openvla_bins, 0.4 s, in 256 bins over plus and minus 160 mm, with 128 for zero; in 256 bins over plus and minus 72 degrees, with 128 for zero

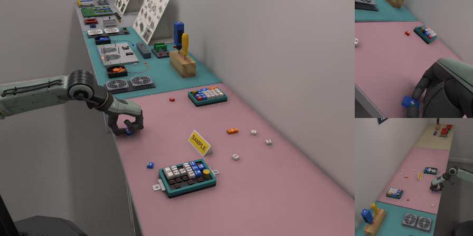R -170 51 1027, 4 83 55, 84 -32 43, 3, tips 22 39 129, 25 70 131, 8 52 89, -13 48 80. Base. Camera 603, 0 -84 -54

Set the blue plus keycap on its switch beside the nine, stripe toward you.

128 126 127 128 128 128 0 128 132 126 128 126 127 128 128 123 128 128 124 128 128 128
